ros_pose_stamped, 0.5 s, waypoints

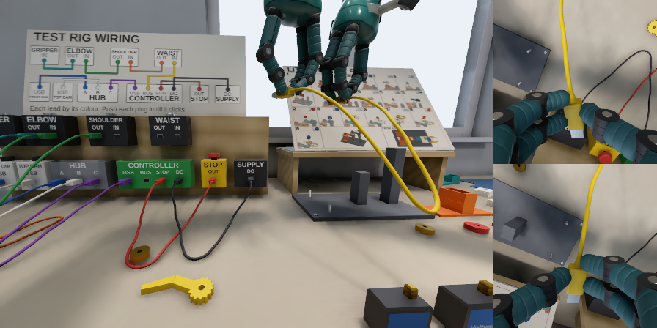R 511 -178 251, 8 9 -99, -52 85 3, 8, tips 0 -12 143, 12 13 145, -12 14 146. L 474 -67 256, 12 0 -99, -41 91 -5, 8, tips 0 12 144, 12 -12 146, -12 -13 147. Base. Head 0 9. Camera 189 0 172, 99 0 -16, 0 -100 0
right_pose: {position: {x: 0.5108, y: -0.1776, z: 0.2511}, orientation: {x: -0.272, y: 0.961, z: 0.031, w: 0.048}}
right_gripper: {position: 0.0080}
right_thumb: {thumb_x: 0.0000, thumb_y: -0.0116, thumb_z: 0.1432}
right_index: {index_x: 0.0115, index_y: 0.0127, index_z: 0.1452}
right_middle: {middle_x: -0.0115, middle_y: 0.0142, middle_z: 0.1457}
left_pose: {position: {x: 0.4740, y: -0.0673, z: 0.2560}, orientation: {x: -0.211, y: 0.976, z: -0.015, w: 0.061}}
left_gripper: {position: 0.0079}
left_thumb: {thumb_x: 0.0000, thumb_y: 0.0125, thumb_z: 0.1444}
left_index: {index_x: 0.0115, index_y: -0.0122, index_z: 0.1456}
left_middle: {middle_x: -0.0115, middle_y: -0.0129, middle_z: 0.1469}
base: {forward: 0.0000, left: 0.0000, turn_left: 0.000}
head: {pan: 0.001, tilt: 0.161}

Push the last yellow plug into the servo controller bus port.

right_pose: {position: {x: 0.5087, y: -0.1520, z: 0.2510}, orientation: {x: -0.142, y: 0.988, z: 0.034, w: 0.054}}
right_gripper: {position: 0.0000}
right_thumb: {thumb_x: 0.0000, thumb_y: 0.0033, thumb_z: 0.1359}
right_index: {index_x: 0.0115, index_y: -0.0002, index_z: 0.1398}
right_middle: {middle_x: -0.0115, middle_y: 0.0002, middle_z: 0.1402}
left_pose: {position: {x: 0.5011, y: -0.0469, z: 0.2564}, orientation: {x: -0.027, y: 0.998, z: -0.028, w: 0.059}}
left_gripper: {position: 0.0000}
left_thumb: {thumb_x: 0.0000, thumb_y: -0.0057, thumb_z: 0.1353}
left_index: {index_x: 0.0115, index_y: 0.0018, index_z: 0.1395}
left_middle: {middle_x: -0.0115, middle_y: 0.0043, middle_z: 0.1397}
base: {forward: 0.0001, left: 0.0002, turn_left: 0.000}
